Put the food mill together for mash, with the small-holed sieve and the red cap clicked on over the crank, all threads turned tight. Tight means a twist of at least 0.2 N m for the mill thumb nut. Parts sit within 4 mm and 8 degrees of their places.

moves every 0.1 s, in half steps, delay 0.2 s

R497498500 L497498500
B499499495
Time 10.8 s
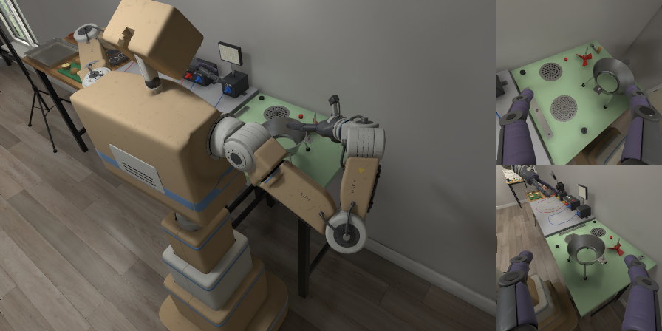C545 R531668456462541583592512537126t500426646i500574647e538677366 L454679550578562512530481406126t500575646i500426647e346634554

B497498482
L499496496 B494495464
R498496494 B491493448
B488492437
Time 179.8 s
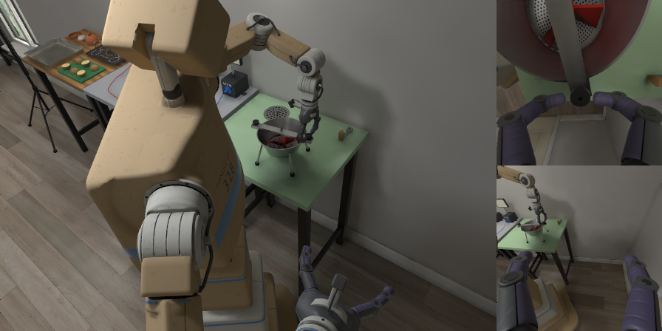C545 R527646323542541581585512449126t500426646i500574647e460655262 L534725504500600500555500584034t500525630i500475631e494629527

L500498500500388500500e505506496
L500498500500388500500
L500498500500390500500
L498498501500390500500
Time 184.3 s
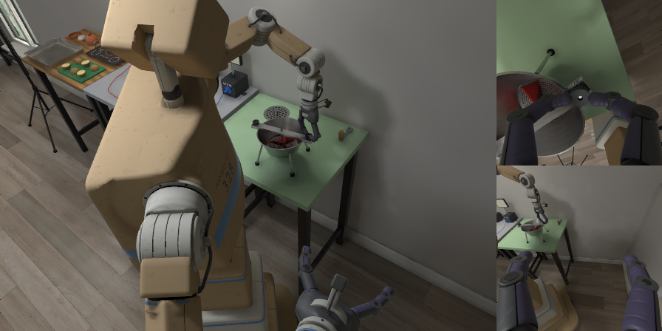C545 R527646323542541581585512449126t500426646i500574647e460655262 L534725504500600500537500407019t500519629i500484630e496624526

L500502500499558498500
L498502501499556498500
L498502501500556500500
L500502500500552500500
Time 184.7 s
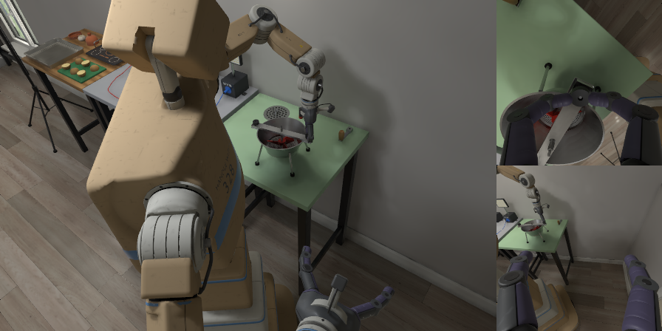C545 R527646323542541581585512449126t500426646i500574647e460656262 L535725504500600500495500400019t500520630i500484630e497622525

L500502500500534500500
hold
hold
Lt500486492i500523485
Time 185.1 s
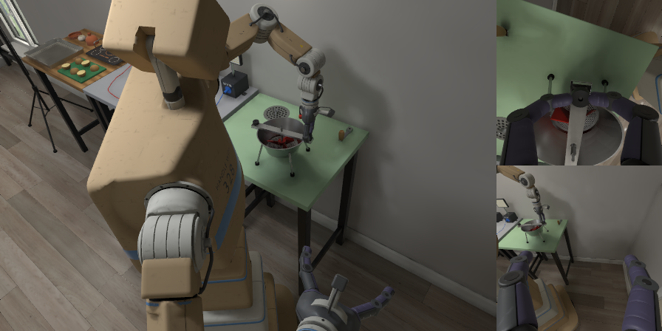C545 R527646323542541581585512449126t500426646i500574647e460656262 L535725504500600500464500407020t500520630i500484631e498622525

Lt500495498i500509496
Lt500501500i500499500
Lt500503500i500497500
Lt500505500i500495500
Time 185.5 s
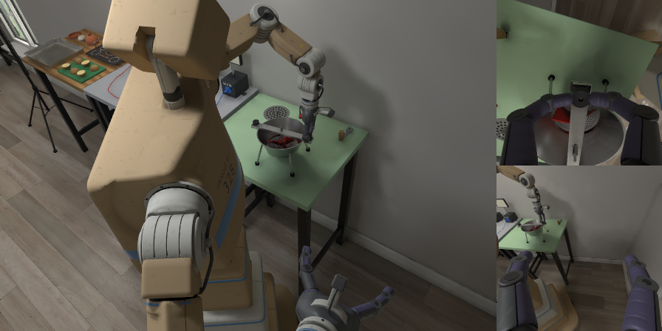C545 R527646323542541581585512449126t500426646i500574647e460656262 L535725504500600500463500407020t500520630i500484631e498622525

Lt500506500i500492500
Lt500504500i500494500
Lt500499500i500497500
hold
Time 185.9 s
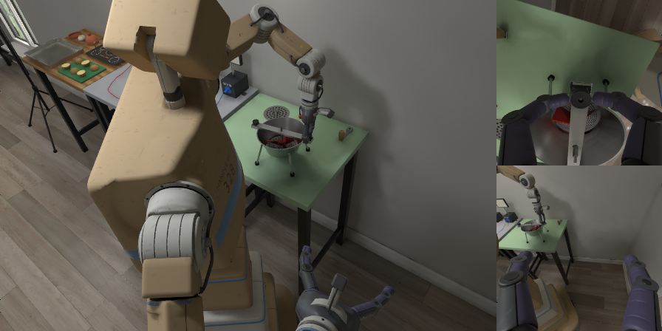C545 R527646323542541581585512449126t500426646i500574647e460656262 L535726504500600500462500407029t500525630i500479631e498622525

L498498501
L498496501
L498486501
L497472499
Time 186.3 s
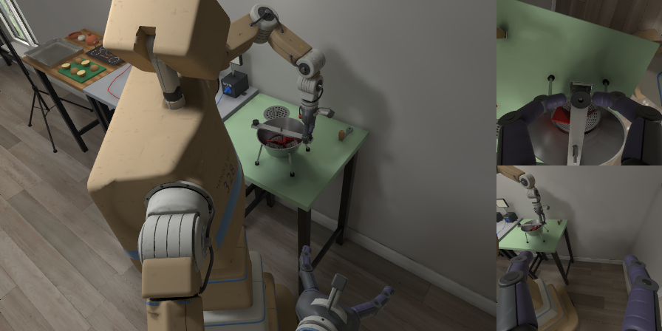C545 R527646323542541581585512449126t500426646i500574647e460656262 L535726504500600500462500407032t500524630i500476631e498622525

L497448499
L496426501
L496410501e484454508
L498400501e483448507
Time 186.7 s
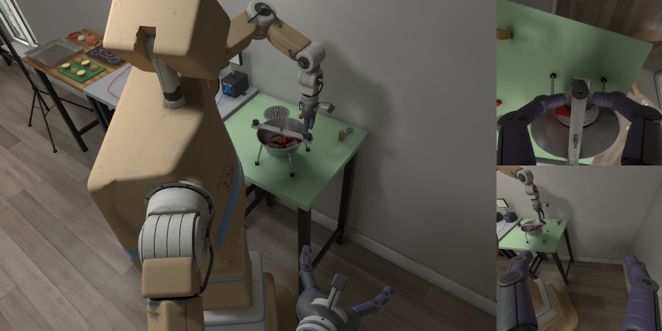C545 R527646323542541581585512449126t500426646i500574647e460656262 L535718504500600500462500407032t500524630i500476631e496619526

L498404501
L497418499
L497440499
L498458501
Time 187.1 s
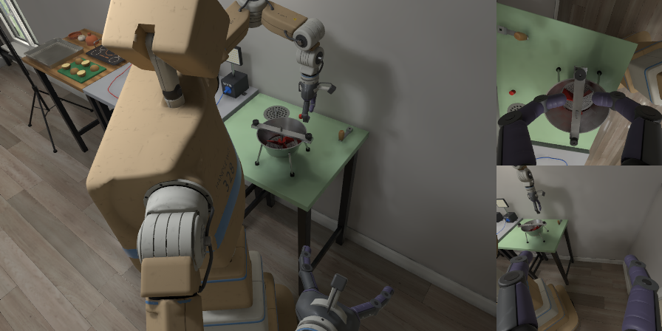C545 R527646323542541581585512449126t500426646i500574647e460656262 L535699504501600500462500407032t500524630i500476631e491610528

L496480501e502484495
L496492501
hold
hold
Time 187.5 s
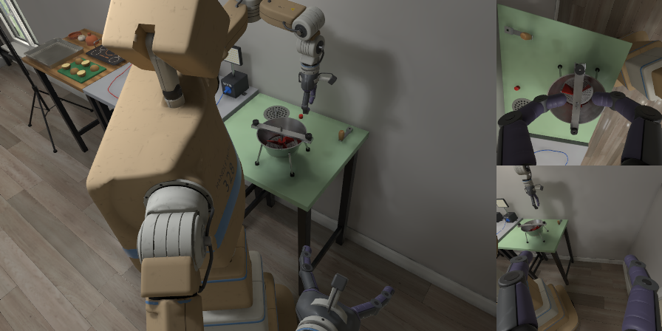C545 R527646323542541581585512449126t500426646i500574647e460655262 L535692504500600500462500407032t500524630i500476631e490606528

B500500499
B504503489
B511509472
B518514455
B521516447
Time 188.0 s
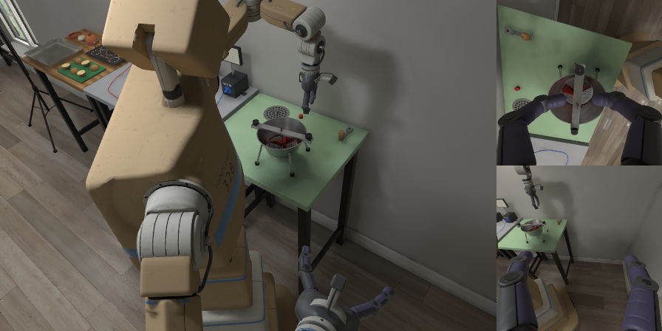C545 R526646322543541581585512449126t500426646i500574647e459655263 L536692504500600500461500408032t500524630i500476631e492605528

B520515449
B515512461
B507506481
hold
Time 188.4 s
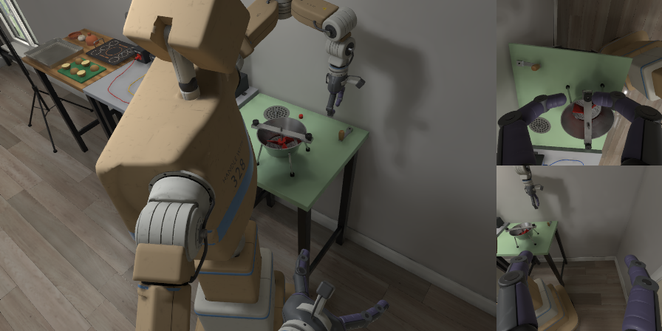C545 R524646319554541574577512437126t500426646i500574647e448655268 L559692497499600500449499414032t500524630i500476631e518605526

hold
hold
hold
hold
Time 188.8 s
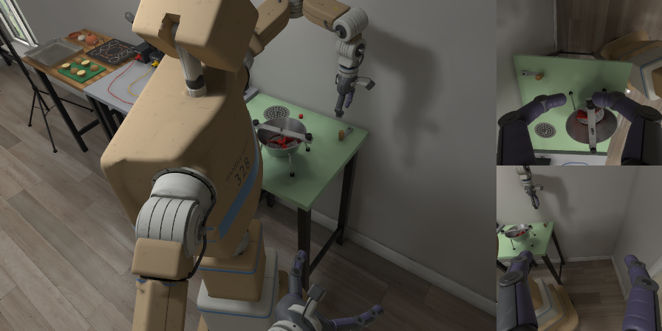C545 R522646318556540572575512435126t500426646i500574647e445656271 L563692495500600500446500416032t500524630i500476631e523605526

hold
hold
hold
hold
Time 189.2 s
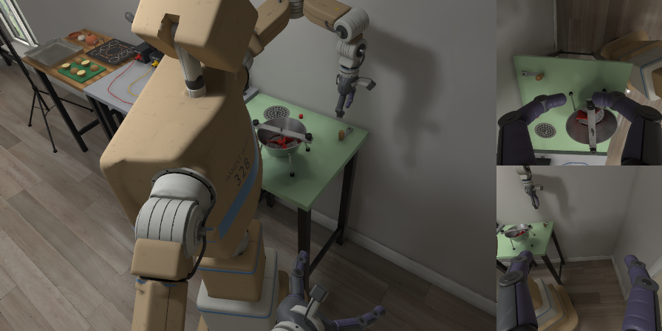C545 R523646318556541572575512435126t500426646i500574647e446655270 L564692495500600500446500416032t500524630i500476631e524605526

hold
R498502501 L498502501e503508498
R498512501e502514499 L498512501e502534503
R497528502e502530499 L497530502e503564505
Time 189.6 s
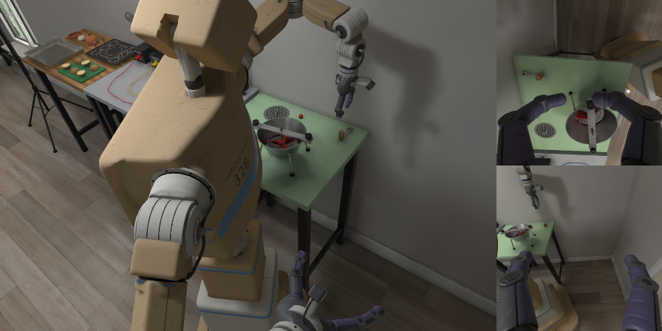C545 R522646318556541572575512435126t500426646i500574647e446655270 L563692495500600500446500416032t500524630i500476631e524605526

R496544500e500544500 L496544500e503576505
R497554499e499550503 L498554501e504568500
R498550501e499548503 L498550501e503554498
R498542501e500542500 L497542499e503544498
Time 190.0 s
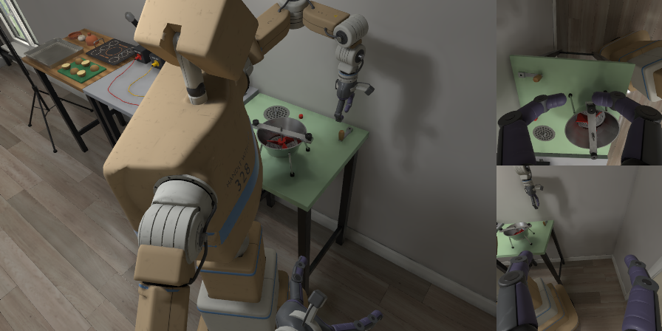C545 R522652318556541572575512435126t500426646i500574647e446661271 L563698495500600500446500416032t500524630i500476631e524616527

R496540500e501540497 L497538499e502542499
R496534500e504536495 L497532499e502540499
R498522501e506526494 L498522501e502532499
L498506501
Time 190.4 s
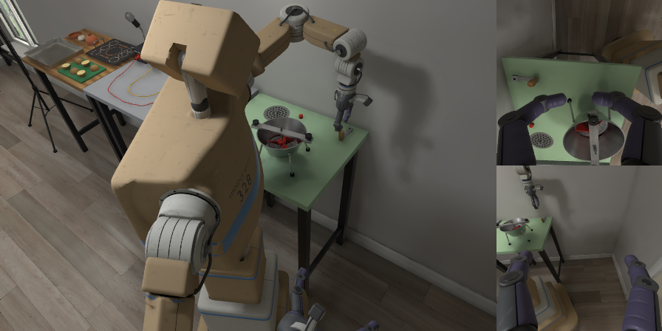C545 R523663318556541572575512435126t500426646i500574647e445671271 L563708495500600500446500416032t500524630i500476631e524626527

hold
R496498500
hold
hold
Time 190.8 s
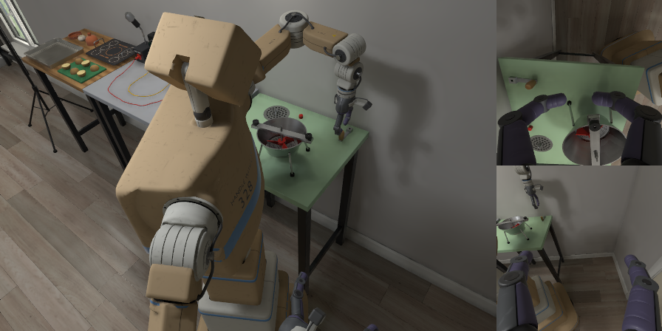C545 R523665318556541572575512435126t500426646i500574647e446674270 L563711495500600500446500416032t500524630i500476631e524630527

L500498504499496498500
L502500511499492498500
L505500520497484495500e488492507
L508502528496478493500e481492514
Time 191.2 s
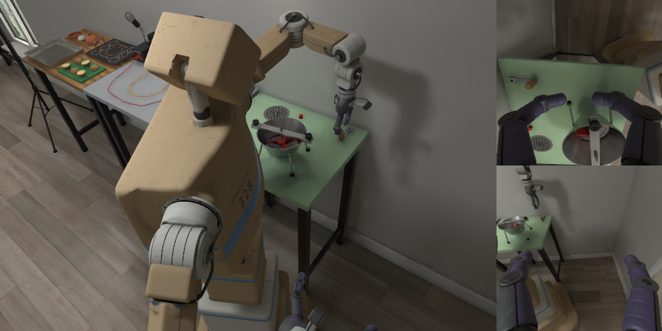C545 R523666318556541572575512435126t500426646i500574647e446675270 L563711495500600500446500416032t500524630i500476631e524630527

L512502538496472490500e477494516
L513502544495466489500e472504522
L515502547497464488500
L515504547497464488500
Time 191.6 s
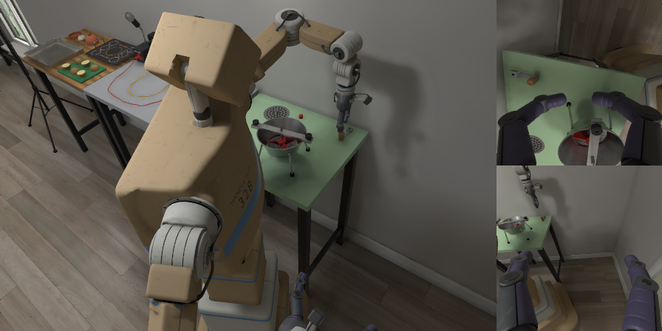C545 R523665318556541572575512435126t500426646i500574647e446675270 L565712501504600498460500408032t500524630i500476631e520629530

L517504546499462487500
L516504544499462487500
L515508547500464486500
L515514547500464486500
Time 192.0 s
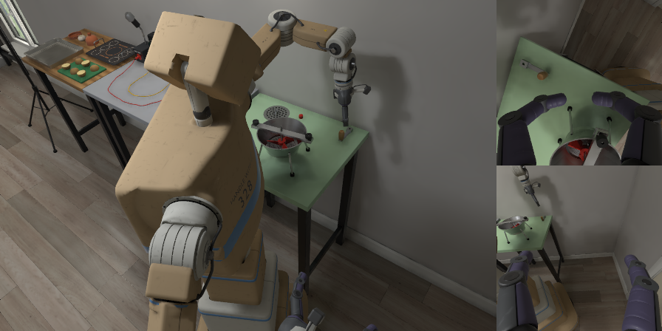C545 R523666318556541572575512435126t500426646i500574647e446675270 L569713510514599498486500401032t500524630i500476631e514632535

L515524547502464485500
L516532549503464482500
L517542550504466481500
L516548549504466481500
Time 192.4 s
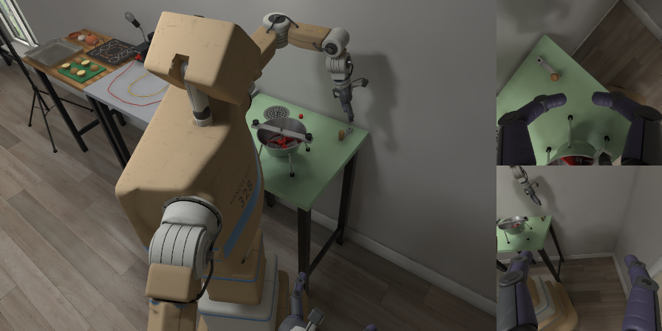C545 R523666318556541572575512435126t500426646i500574647e446675270 L574716520523597503512500401032t500524630i500476631e510635537

L517554550507464481500
L517554550509466480500
L517554550509466480500
L515552547510466482500
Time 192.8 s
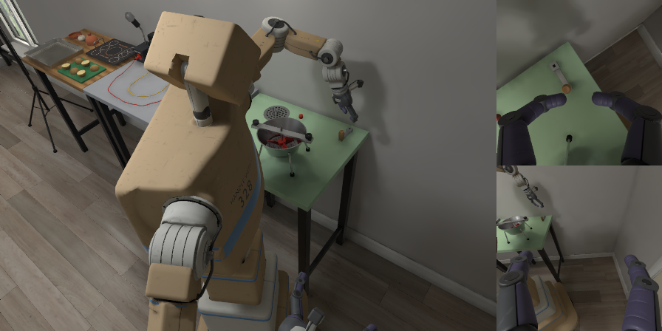C545 R523666318556541572575512435126t500426646i500574647e446675270 L578726531533593513536500407032t500524630i500476631e508639538

L518554548512466481500
L517554546513468483500
L515556543512470485500
L513554536510474486500
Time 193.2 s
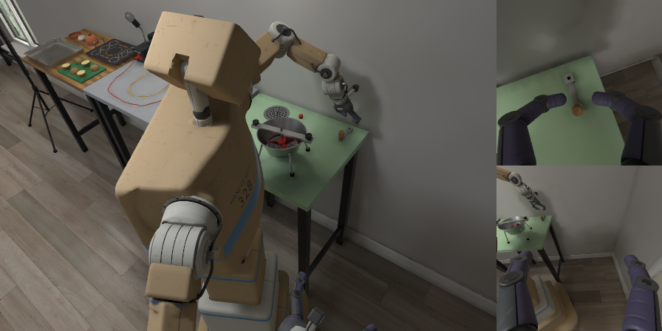C545 R523666318556541572575512435126t500426646i500574647e446675270 L582738542539587529558500419032t500524630i500476631e512643536

L510550527510480489500
L507542519507486493500
L505530511506492494500
L501518506502496496500
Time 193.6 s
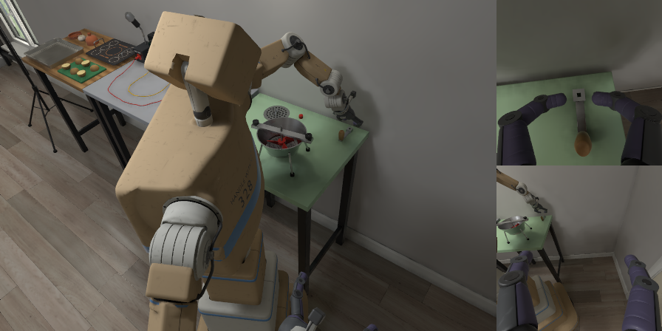C545 R523666318556541572575512435126t500426646i500574647e446675270 L585750551540581543573500431032t500524630i500476631e520651530

hold
L497500499
hold
hold
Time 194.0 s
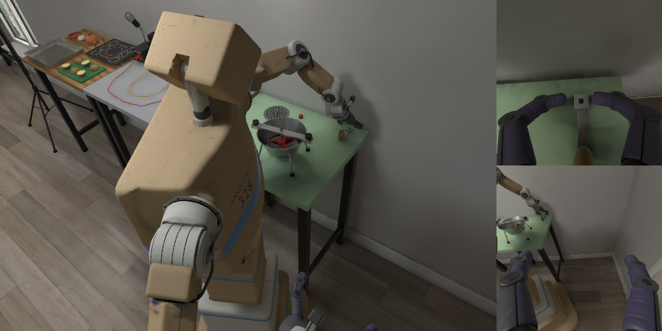C545 R523666318556541572575512435126t500426646i500574647e446675270 L586755553540579546576500434032t500524630i500476631e522655527

hold
hold
L499496498
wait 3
L497504499
L497510499
L500518500
L499524498
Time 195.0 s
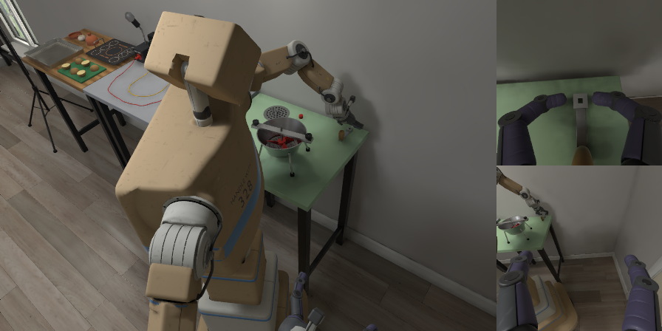C545 R523666318556541572575512435126t500426646i500574647e446675270 L586755552540579546575500434032t500524630i500476631e523655527

L497522499
L497516499
hold
hold
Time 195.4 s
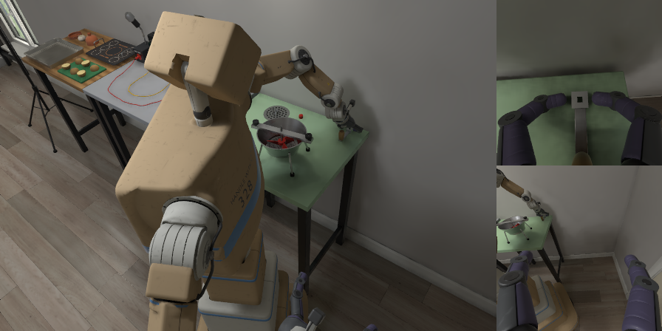C545 R523666318556541572575512435126t500426646i500574647e446675270 L586759552540579546575500434032t500524630i500476631e524659525

L497498499
hold
Lt500494500i500505500
hold
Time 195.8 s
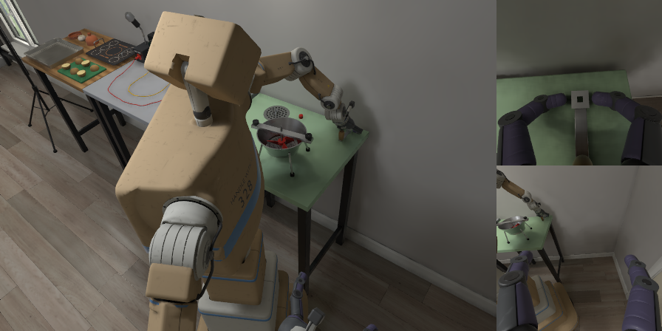C545 R523666318556541572575512435126t500426646i500574647e446675270 L586761552540579546575500434032t500524630i500476631e524659524

L498496501502498499500i500505500
Lt500498500i500505500
L497498499500500500500t500498500i500505500
Lt500503500i500501500
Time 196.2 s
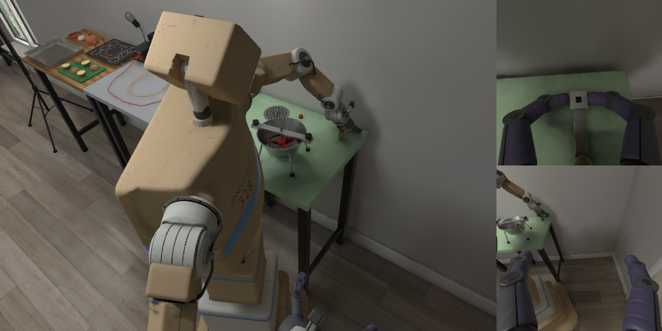C545 R523666318556541572575512435126t500426646i500574647e446675270 L586761552540579547576500435021t500519630i500481631e524660524

Lt500496496i500510494
Lt500488492i500520487
Lt500482489i500526482
Lt500484491i500524484
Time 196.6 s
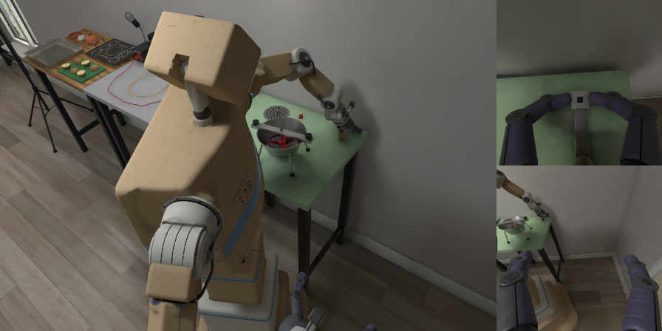C545 R523666318556541572575512435126t500426646i500574647e446675270 L586761552540579547576500435020t500519630i500483630e524660524

Lt500482490i500526483
hold
hold
hold
L500492500
